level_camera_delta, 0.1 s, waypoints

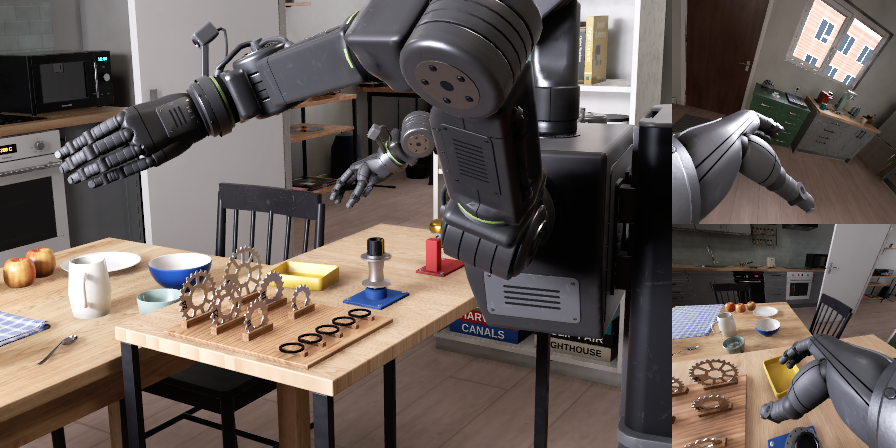R 6 372 1773, -56 79 -23, -38 0 93, 57, tips 13 4 105, 20 72 106, 5 75 105, -9 33 56, -18 32 51. L -258 143 970, -83 45 33, 37 0 93, 81, tips 13 10 103, 18 -89 104, 3 -89 105, -11 -90 102, -24 -88 86. Base. Camera 567, -1 23 97, 100 3 0

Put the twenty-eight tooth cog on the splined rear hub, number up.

R405520511501461500471t500516500i500485500m500484500r500500500l500500500 L499500499500500500500 B500500500
